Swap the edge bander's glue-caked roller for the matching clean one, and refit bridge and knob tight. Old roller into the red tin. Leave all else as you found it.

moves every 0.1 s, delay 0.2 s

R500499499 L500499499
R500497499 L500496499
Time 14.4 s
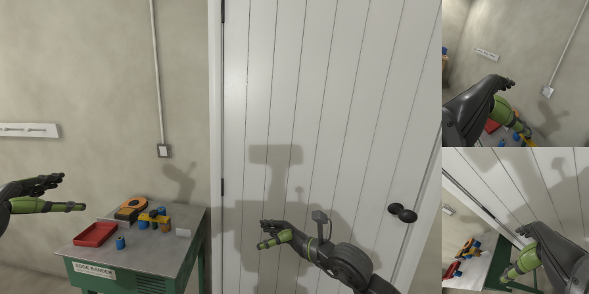C513 R535597354410534529535512593096t515488623i521606624m504606625r487607622l472604602e607618263 L406547332532531590580543457096t515512623i521394624m504394625r487393622l472396602e384611255 E497512

R500490499e500491500 L501490499e500491500
R501482499e500482499 L501482499e501483499
R501475499e500477500 L500475498e500477500
R500472499e501476502 L500472499e498474503
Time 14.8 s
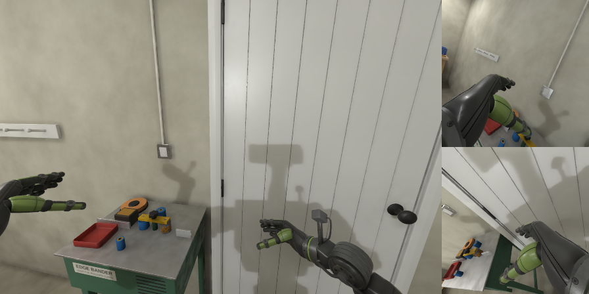C513 R535596354411534529535512593096t515488623i521606624m504606625r487607622l472604602e607620264 L406546332532531590580543457096t515512623i521394624m504394625r487393622l472396602e384612255 E497512

R500474499e501477502 L501474499e498475502
R500478499e500479500 L501478499e500479500
R500478499e500480500 L500479498e500480500
R501478499e500480500 L500479498e500481500
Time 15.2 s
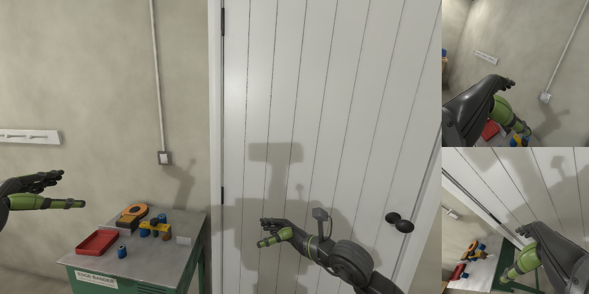C513 R535595354411534529535512593096t515488623i521606624m504606625r487607622l472604602e607618264 L406545332532531590580543457096t515512623i521394624m504394625r487393622l472396602e384610256 E497512

R501483498e500482498 L501483498e502484498
R500491499e499487496 L501490499e503491496
R500496499
hold
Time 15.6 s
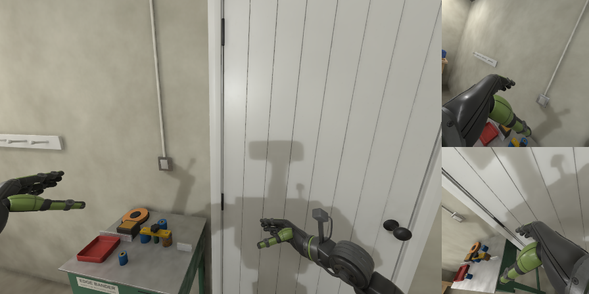C513 R535597354410534529534512593096t515488623i521606624m504606625r487607622l472604602e607619263 L406547332532531590580543457096t515512623i521394624m504394625r487393622l472396602e384612255 E497512

hold
hold
hold
B501502499
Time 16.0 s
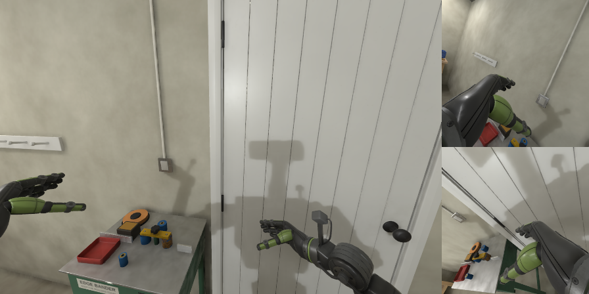C513 R535597354410534529535512593096t515488623i521606624m504606625r487607622l472604602e607618263 L406547332532531590580543457096t515512623i521394624m504394625r487393622l472396602e384611255 E497512

B504507498
B508514496
B512521494
B516528492
B520535490
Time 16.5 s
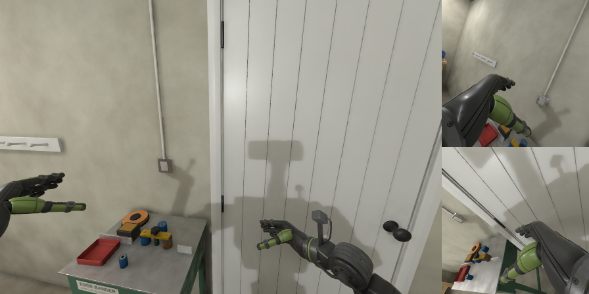C512 R534597354410534529535512593096t515488623i521606624m504606625r487607622l472604602e606618264 L406546332532531590579543457096t515512623i521394624m504394625r487393622l472396602e383612255 E497512

B523541488
B525545487
B528549486
B531553484
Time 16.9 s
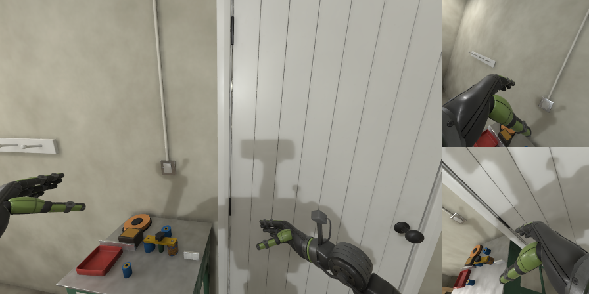C513 R534597354410534529534512593096t515488623i521606624m504606625r487607622l472604602e607618263 L406547332532531590580542457096t515512623i521394624m504394625r487393622l472396602e384612255 E497512

B533557483
B534559482
B535561482
B535561482
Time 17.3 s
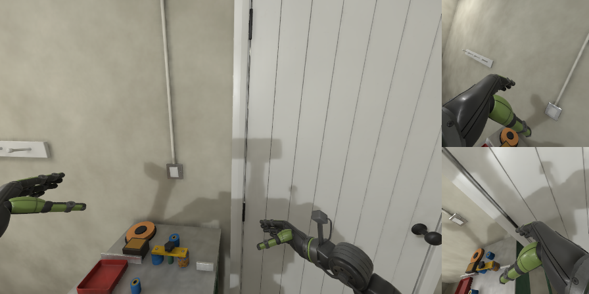C513 R535597354410534529535512593096t515488623i521606624m504606625r487607622l472604602e607618263 L406547332532531590580543457096t515512623i521394624m504394625r487393622l472396602e384611255 E497512

B535561482
B535560482
B534559482
B532556483
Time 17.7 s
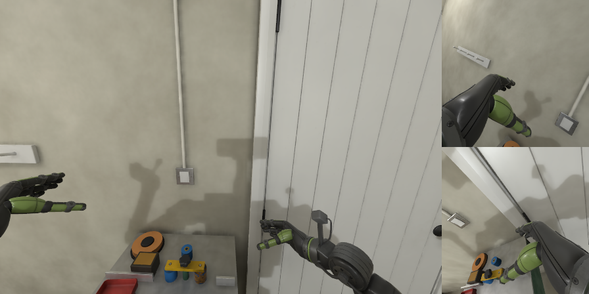C513 R535597354411534529535512593096t515488623i521606624m504606625r487607622l472604602e605618264 L406547332532531590580542457096t515512623i521394624m504394625r487393622l472396602e382611258 E497512

B531554484
B529550486
B526545487
B522539488
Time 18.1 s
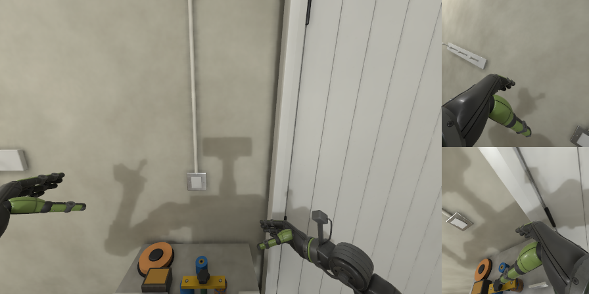C513 R535597354411534529535512593096t515488623i521606624m504606625r487607622l472604602e605618264 L406547332532531590580542457096t515512623i521394624m504394625r487393622l472396602e382611257 E497512

B519534490
B516527492
B512521494
B508514496
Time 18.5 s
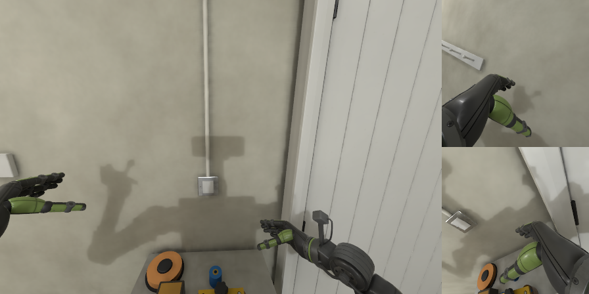C513 R535597353411534529535512593096t515488623i521606624m504606625r487607622l472604602e607618263 L407547332532531590580542457096t515512623i521394624m504394625r487393622l472396602e384611256 E497512

B504507498
hold
hold
E500503
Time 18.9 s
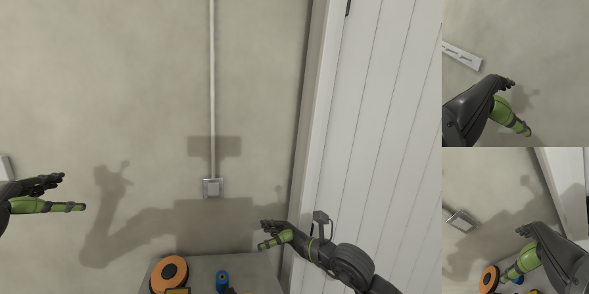C513 R535597353411534529535512593096t515488623i521606624m504606625r487607622l472604602e609618262 L407547332532531590580542457096t515512623i521394624m504394625r487393622l472396602e385611255 E497512

E502521
E504551
E507584
E509609
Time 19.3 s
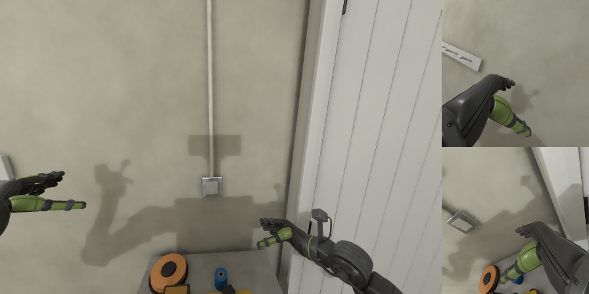C517 R535595353411534530535512593096t515488623i521606624m504606625r487607622l472604602e608617262 L407545333533531589579543456096t515512623i521394624m504394625r487393622l472396602e385610256 E497517

E510619
E509611
E507585
E504550
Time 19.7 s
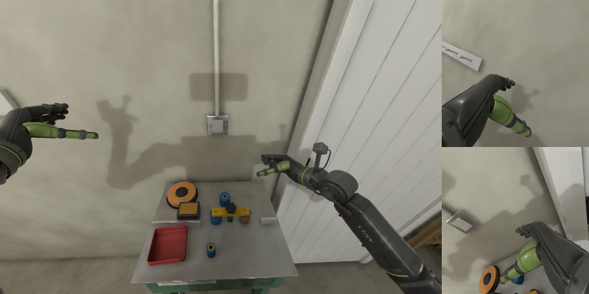C545 R541584354412534533539512591096t515488623i521606624m504606625r487607622l472604602e609606260 L411534339536531588577543453096t515512623i521394624m504394625r487393622l472396602e386599263 E499544

hold
hold
hold
hold
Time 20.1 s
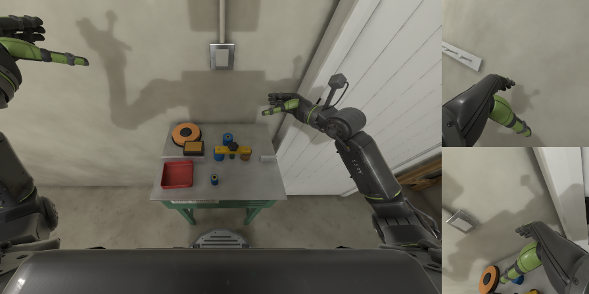C554 R542581356412534534540512591096t515488623i521606624m504606625r487607622l472604602e609602261 L413531342538531587577543452096t515512623i521394624m504394625r487393622l472396602e386595266 E500554

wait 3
Rr500497501
Ri501500500m501500500r500476499l501488505
Ri502500500m502500500r501442481l504457504
Rr502440455l507437481
Ri502500500r503461449l506450456
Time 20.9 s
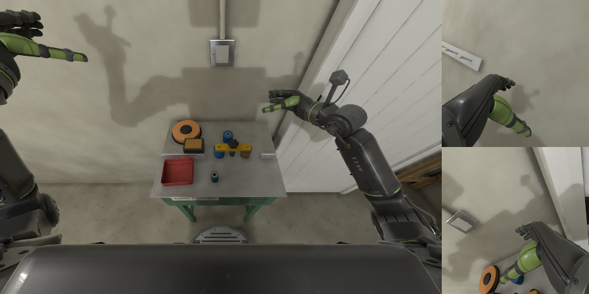C555 R542581356412534534540512591096t515488623i522605624m505606625r487563614l474575609e609602261 L413531342538531587577543452096t515512623i521394624m504394625r487393622l472396602e386595266 E500554

Rr502489464l503477458
Rl500498475
Rl500500494
R499499498498500502500t500508501i500489501m500492500r500500498l500501496
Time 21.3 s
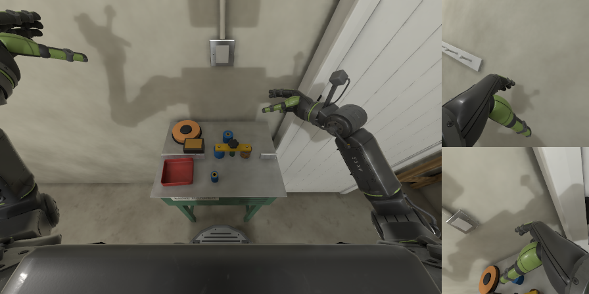C555 R542581356412534534540512591096t515488623i524605624m506606625r490540568l478538564e609602261 L413531342538531587577543452096t515512623i521394624m504394625r487393622l472396602e386595266 E500554

R496500497491501508500t500512501i500485501m500488500
R492502495483503516500t500513501i500487500m500488500
R488504493475505522500t500512500i500489500m500488500
R485505491469506525500t500512500i500495500m500488500
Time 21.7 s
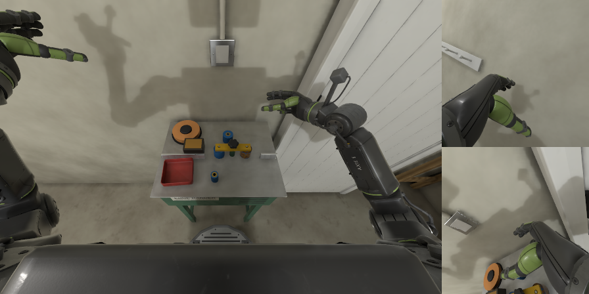C555 R540581354408525532539535585077t515500624i524590625m506594625r490540566l478539560e608603262 L413531342538531587577543452096t515512623i521394624m504394625r487393622l472396602e386595266 E500554

R484506490466508525500t500506500i500495500m500494500
R485508490465510524500t500505500i500497500m500495500
R485508490464511522500t500506500i500497500r500500499l501500499
R485508490463512520500t500501500i500499500m501499500r500501500e481506515
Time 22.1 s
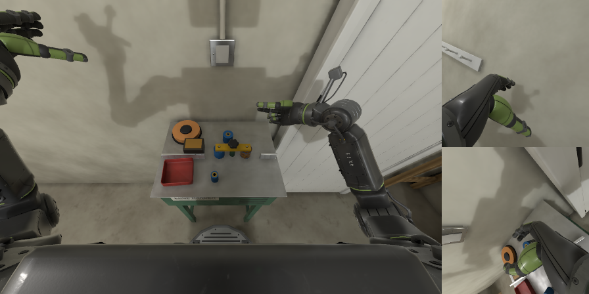C555 R534583351407508535527578556061t515509624i524584625m506585625r490540566l478539560e601607267 L413531342538531587577543452096t515512623i521394624m504394625r487393622l472396602e386595266 E500554

R486509490462514518500t500506500i500496500m500496500r500500499e479505516
R486509490462515516500t500499500i500499500m500499500r500500501e480504516
R486509490462516514500e481502516
R487508491462518512500t500497500e480501517
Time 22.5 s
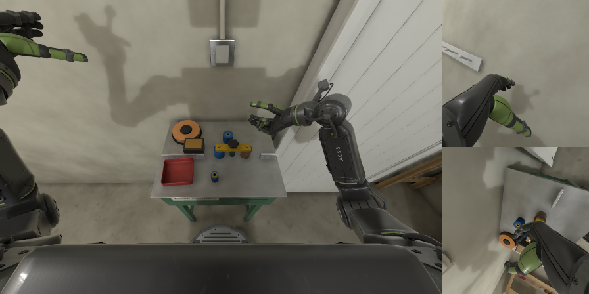C555 R527588348414506550507600501053t515514624i524581625m506582625r490540566l479539559e593609273 L413531342538531587577543452096t515512623i521394624m504394625r487393622l472396602e386595266 E500554

R488508492462519510500i500501500e487496517
R488509492462520508500e497489517
R489509493462521505500e503483518
R489509493462522503500r500500499e503481519
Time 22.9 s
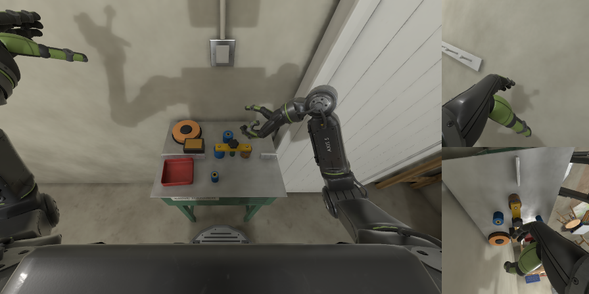C555 R522593345428526564484584448057t515511624i524582625m506583625r490540567l479539559e588607281 L413531342538531587577542452096t515512623i521394624m504394625r487393622l472396602e387595266 E500554

R490509494463523501500e500481520
R490509495463524499500e495483520
R490509496464525496500e492483520
R490510497464526494500e490483519
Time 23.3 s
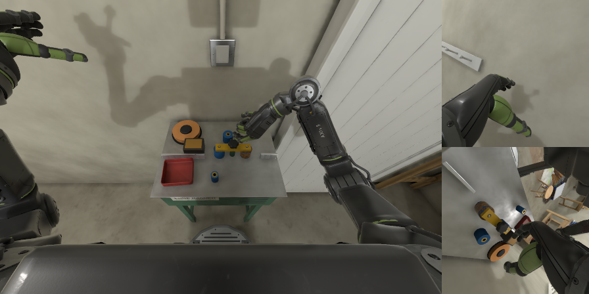C555 R517598343449561560459544420057t515511624i524582625m506583625r490540566l479539559e588599289 L413531342538531587577543452096t515512623i521394624m504394625r487393622l472396602e386595266 E500554

R491510498466526492500e490483518
R492510498467527490500e489484517
R493511499468528489500e485488515
R494512500471527488500
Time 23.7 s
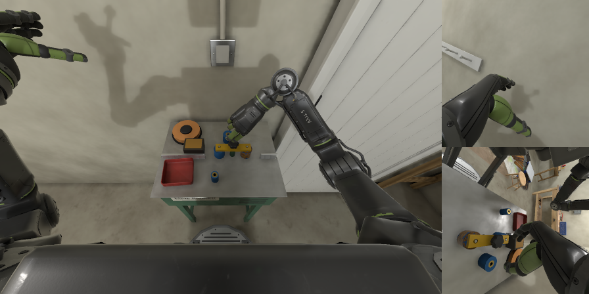C555 R514605341481594530427507432057t515511624i524582625m506583625r490540566l479539559e583592297 L413531342538531587577542452096t515512623i521394624m504394625r487393622l472396602e387595266 E500554

R495513500477522489500e487493509
R496512499484516492500e495492506
R498510499492508496500e499496503
R501507499497503499500
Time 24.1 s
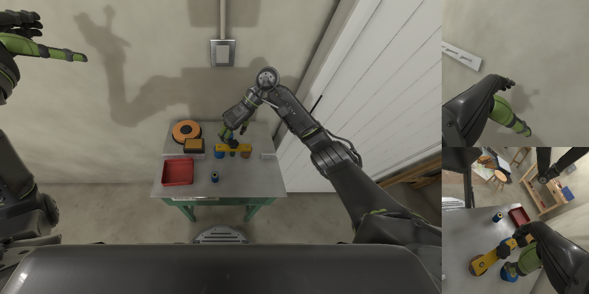C555 R512611340500600501411500455057t515511624i524582625m506583625r490540566l479539559e578589301 L413531342538531587577542452096t515512623i521394624m504394625r487393622l472396602e387595266 E500554

R501503498
hold
hold
hold
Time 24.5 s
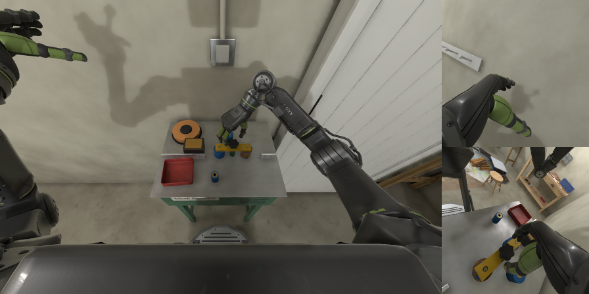C555 R512613340500600500410500456057t515511624i524582625m506583625r490540566l479539559e578589301 L413531342538531587577543452096t515512623i521394624m504394625r487393622l472396602e387595266 E500554

hold
hold
R502498498
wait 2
R503506499t500503500i500498500m500498500
R504512499t500505500i500495500m500495500
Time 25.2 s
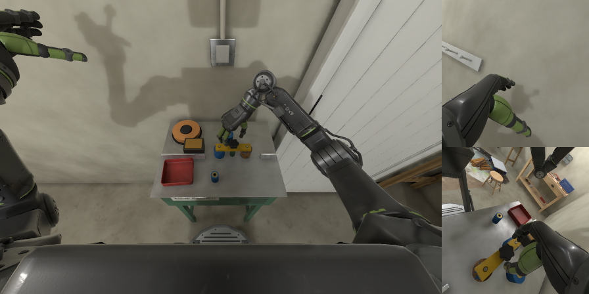C555 R512612340500600500410500455057t515511624i524582625m506583625r490540566l479539559e579589301 L413531342538531587577542452096t515512623i521394624m504394625r487393622l472396602e387595266 E500554

R504514499t500505500
R503512499t500505500i500495500m500495500
R503507498t500504500i500495500m500495500
Rt500504500i500495500m500495500
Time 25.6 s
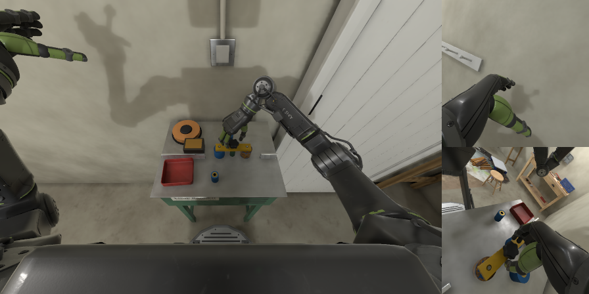C555 R513619340500600500410500455045t515517624i524577625m506577625r490540566l479539559e579591299 L413531342538531587577542452096t515512623i521394624m504394625r487393622l472396602e387595266 E500554

R501499499t500504500i500495500m500495500
Rt500504500i500495500m500495500
Rt500504500i500495500m500495500
Rt500501500i500499500m500500499
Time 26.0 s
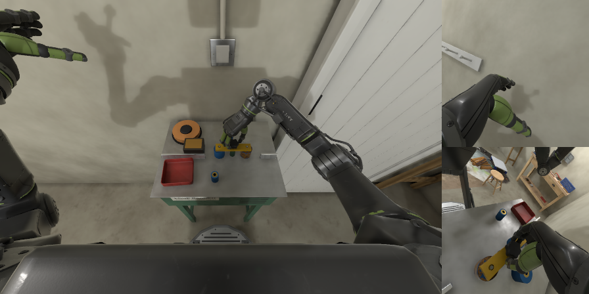C555 R513619340500600500410500455036t515520625i524571626m506572626r490540566l479539559e580591299 L413531342538531587577542452096t515512623i521394624m504394625r487393622l472396602e387595266 E500554

Rt501515496i499493498m500493497r500500499l500500499
R502499500500496500500t502531490i498485496m500485494r500500497l500500498
R501499500500477500500t503536486i498481494m500482493l500500497
R500499500500457500500t501527491i498484496m500484495r500500497e476468524
R499498500500447500500t502530489i497483495m499482494r500500497l501501498e472453529
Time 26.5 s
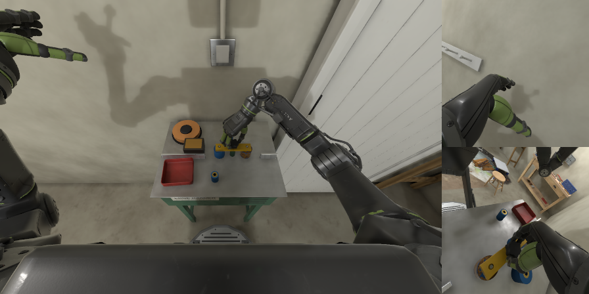C555 R513619340500600500418500443031t516524624i524570625m506571625r490540564l479539557e577589301 L413530342538531587577543452096t515512623i521394624m504394625r487393622l472396602e386595266 E500554

R500498500500445500500t503535486i497481494m499481493r500500497l501501498e468450526
R500499500500445500500t503539484i497479493m499479492r500500497l500501498e463452521
R500498500500445500500r500500497l500500498e461456515
R500498500500444500500t502538484l500500498e463459509
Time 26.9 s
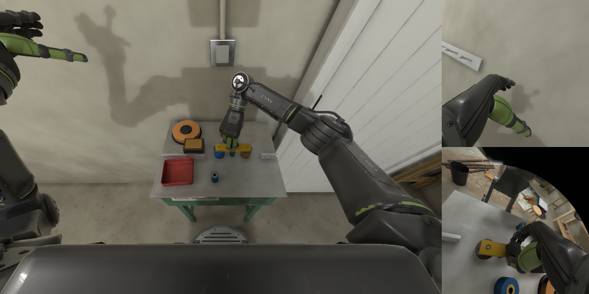C555 R513619340500600500494500400030t517525624i524570625m505571625r491540560l479540554e564569312 L413531342538531587577542452096t515512623i521394624m504394625r487393622l472396602e387595266 E500554

R500498500500444500500r500501498l500501498e465460506
R500498499500445500500e472461502 Le501500501
R500498499500445500500e482470500
R500499499500444500500m500479491r499501499l500501499
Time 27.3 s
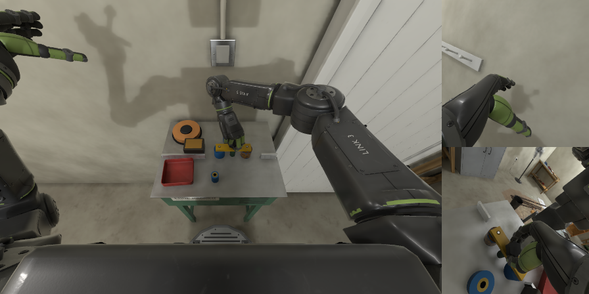C555 R513619340500600500562500421030t516525624i524570625m505571625r491540558l479541552e551552314 L413531342538531587577542452096t515512623i521394624m504394625r487393622l472396602e387595266 E500554

R501499498500444500500
R501498498499444500500
R501499498499445500500r500501499e510478498
R501499498500445500500e517481498
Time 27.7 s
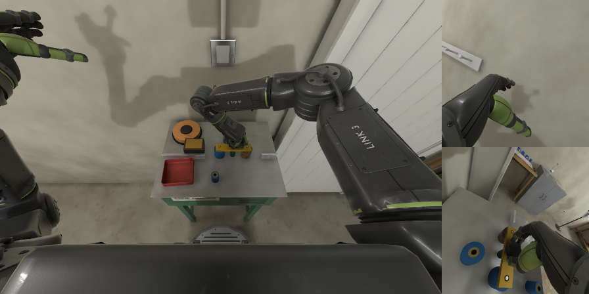C555 R513619340500600500600500494030t515524624i524569625m505571625r490541557l478542551e552544314 L413531342538531587577543452096t515512623i521394624m504394625r487393622l472396602e387595266 E500554

R502499498500445500500
R502499498500445500500e531490497
R502499498500446500500e540499496
R503499498499445500500
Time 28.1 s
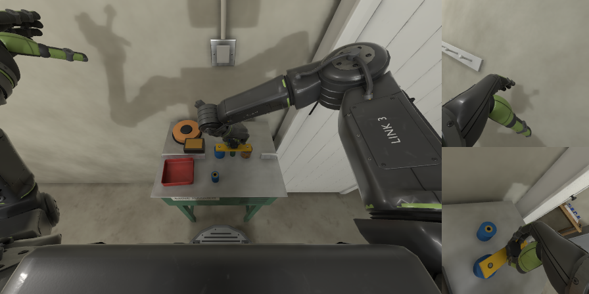C555 R513619340500600500572500569030t515524624i524569625m505570625r490542556l478542551e562537313 L413531342538531587577542452096t515512623i521394624m504394625r487393622l472396602e387595267 E500554

R503499498499446500500
R503499498500445501500
R503499498500445501500
R503500498499445501500e535489482
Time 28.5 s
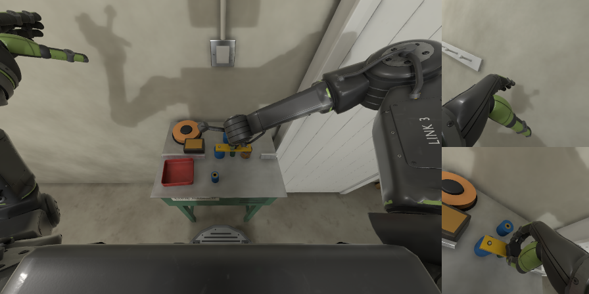C555 R513619339500600500497500600030t516524624i524569625m505570625r490542556l478542551e581534308 L413531342538531587577542452096t515512623i521394624m504394625r487393622l472396602e387596266 E500554

R503500498499449501500
R503499499500468501500
R502499499500489501500
hold
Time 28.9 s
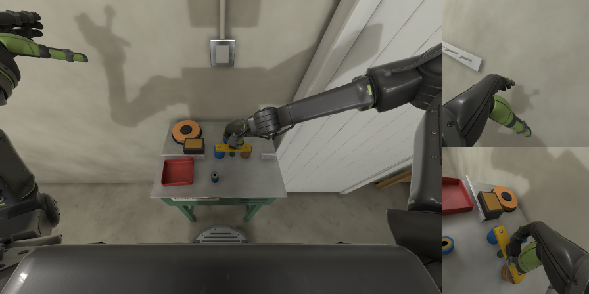C555 R513619339500600501434500575030t515525624i524569625m505570625r490542556l478542551e591529302 L413531342538531587577542452096t515512623i521394624m504394625r487393622l472396602e387595266 E500554

hold
Rt502530489i497484495m501484494r500501500
R502500499499502500500t501510498i499495499m500494499e501506501
R502500499499503500500t500499500i500501500m500501500r500499500e505507500
R502500499500505500500t500497500i500503500m499503500r500499500e503509501
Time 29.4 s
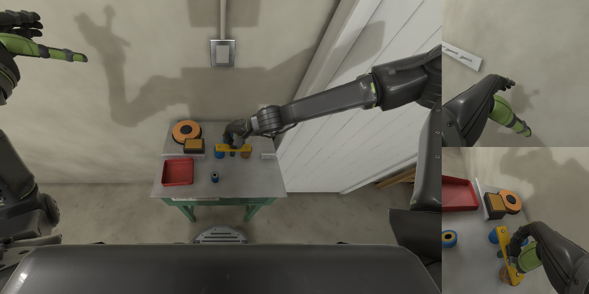C555 R513619339500600501433500574031t515524624i524569625m505571625r490542556l478542551e592529302 L413531342538531587577542452096t515512623i521394624m504394625r487393622l472396602e387595266 E500554

R502500500500514500500t500495500i500504500m500504500
R501500500499526500500t500490500i500508500m500508500r500500503l501498502
R500500500500540500500t500492500i499509500m501507500r500499504l500499503
R499499500500550500500t500496500i499508500m501502500r500499507l500499504
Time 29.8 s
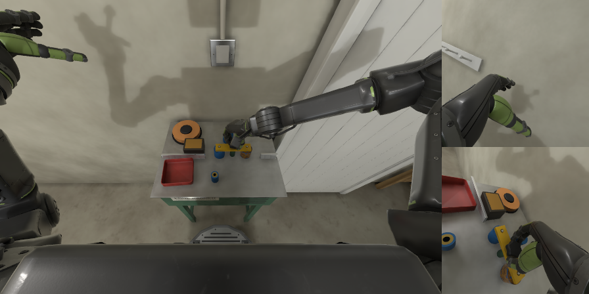C555 R513619339501600500450500586042t515519624i525576625m505577626r490541557l478542552e592534303 L413531342538531587577543452096t515512623i521394624m504394625r487393622l472396602e387595266 E500554

R499499501501554500500i499501500l500499503e459510519
R500499501501556500500i500497500r500500504l501497504
R500499500501556500500l501498503
R500499500500556499500r500500502
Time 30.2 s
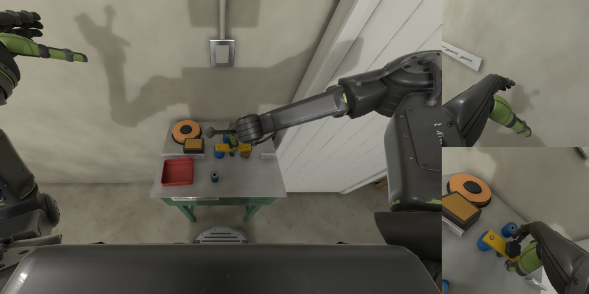C555 R513619339500600500514500599051t515515624i524582625m506579626r490540563l478540556e577539311 L413531342538531587577542452096t515512623i521394624m504394625r487393622l472396602e387596266 E500554

R500499500500556499500l500500501e455510508
R500499500500556500500l500500501
R501499500500555500500e469509502
R502500499500555500500l500501501e471502500
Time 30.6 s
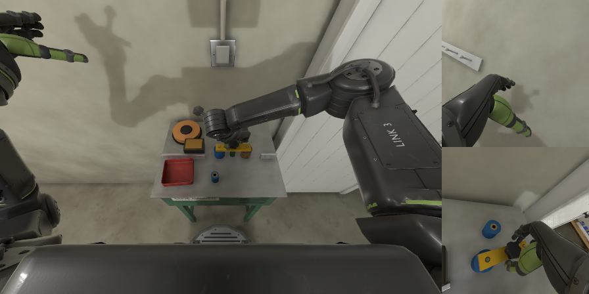C555 R512619340500600501583500555049t515515624i524579625m506579626r490540565l479538558e560545314 L413531342538531587577542452096t515512623i521394624m504394625r487393622l472396602e387596266 E500554

R502499499500555499500e473503500
R501498500500555500500e479504500
R502500500500555500500
R502499500501555500500
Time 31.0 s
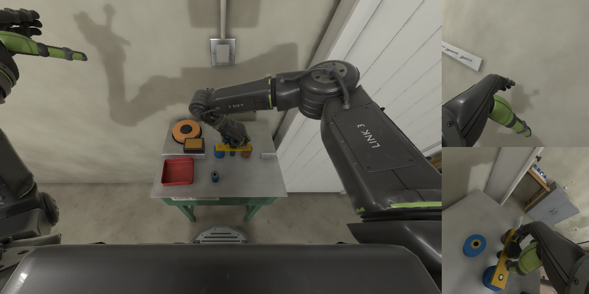C555 R513619340500600500594500466049t515515624i524579625m506579626r490540566l479539559e550546314 L413531342538531587577543452096t515512623i521394624m504394625r487393622l472396602e387595266 E500554

R503499499501555500500
R503499499501554500500
R502499498501555500500
R502499498501555500500
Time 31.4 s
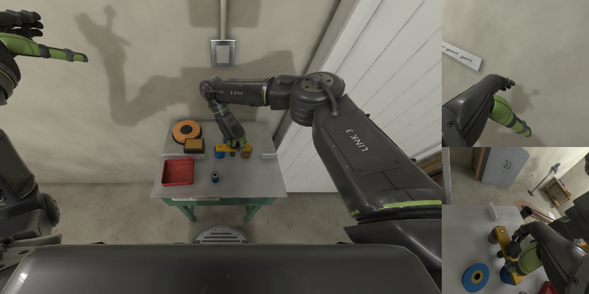C555 R513619340500600500538500408049t515515624i524579625m506579626r490540566l479539559e553552314 L413531342538531587577542452096t515512623i521394624m504394625r487393622l472396602e387595266 E500554

R502500498500555500500
R502499498500554501500
R502499497501554501500
R502499497501555500500
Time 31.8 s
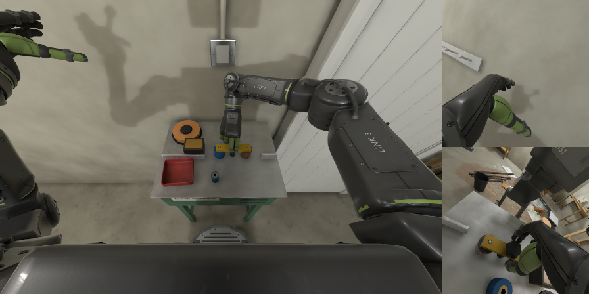C555 R513619340501600500467500406049t515515624i524579625m506579626r490540566l479539559e571554313 L413531342538531587577543452096t515512623i521394624m504394625r487393622l472396602e387595266 E500554

R501499497501555500500
R501499497501551500500
R500499497501532501500
R500498498
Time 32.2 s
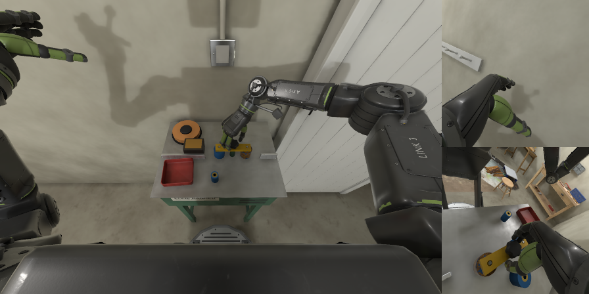C555 R513619340501600500408501460049t515515624i524579625m506579626r490540566l479539559e591550306 L413531342538531587577543452096t515512623i521394624m504394625r487393622l472396602e387595266 E500554

hold
R500499499500500500500
hold
hold
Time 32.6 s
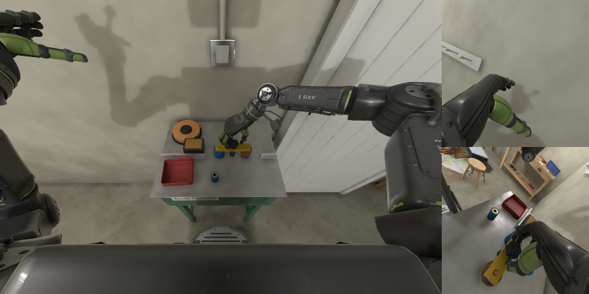C555 R513619340500600500402500478049t515515624i524579625m506579626r490540566l479539559e593549304 L413531342538531587577542452096t515512623i521394624m504394625r487393622l472396602e387595266 E500554

R502499499500499500500t500506500i500494500m500494500
R501500500t500512500i500488500m500488500
R500500500500498500500i500488500m500488500
Rt500503500i500499500m500498499
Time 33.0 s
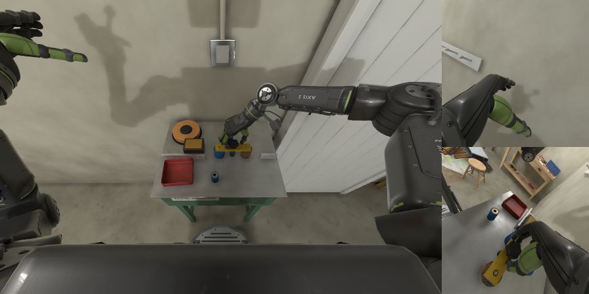C555 R513619340500600500403500478043t515517624i524576625m506576626r490540566l479539559e593549305 L413531342538531587577542452096t515512623i521394624m504394625r487393622l472396602e387595266 E500554

Rt501517495i498494497m500493496r500500498l500500498
R502500499500497500500t503533488i498487495m500486493r500500497
R502499499500488500500t502528491i498488497m500488495l501500497
R501498500500476500500t501528491i498485497m500485495r500500497
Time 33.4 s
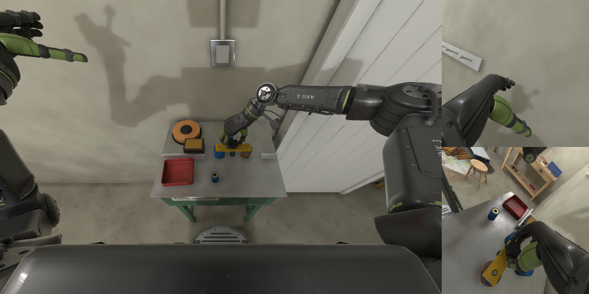C555 R513619340500600500403500474032t516524624i524571625m506571625r490540564l479539558e593550305 L413531342538531587577542452096t515512623i521394624m504394625r487393622l472396602e387595266 E500554

R500498500500462500500t501527492m500484495r500500497l501501498
R500498500500451501500i498484496l500500498
R500499501500445501500t502531489i498483495m500482494r500500497l500500498
R500499501500444500500t502535486i498481494m500481492l500500498
